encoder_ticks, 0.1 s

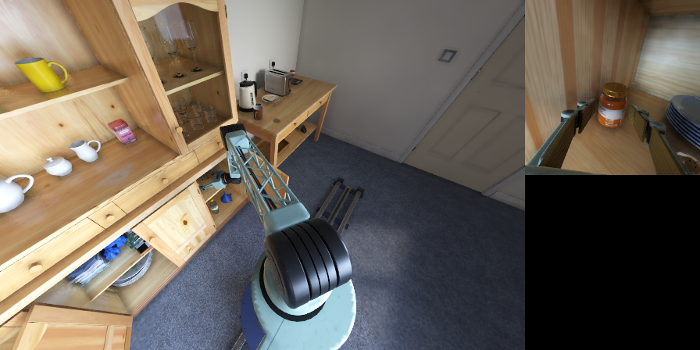R joints 31 96 71 -69 -65 12, 969 -230 502, 79 51 -34, 54 -84 0, 82. Torso joints 157. Camera 28 148 1584, 41 -53 -74, -79 -61 0
2400,3144,2861,1268,1308,2186,82,157

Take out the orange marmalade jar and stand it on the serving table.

2399,3146,2854,1263,1309,2191,82,157
